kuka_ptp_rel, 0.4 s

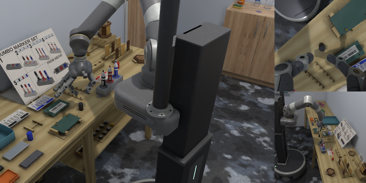R joints 42 53 56 125 -84 50 -12, 491 55 917, 1 3 -100, 48 88 3, 33, tips 0 -29 176, 30 125 157, 0 27 178, -30 123 159. Torso joints 862. Camera -494 801 1717, 53 -64 -55, -75 -66 4

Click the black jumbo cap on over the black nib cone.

PTP_REL {A1 -4.33, A2 4.42, A3 -5.36, A4 -2.30, A5 -4.85, A6 -3.21, A7 5.78}
GRIP(33.2)
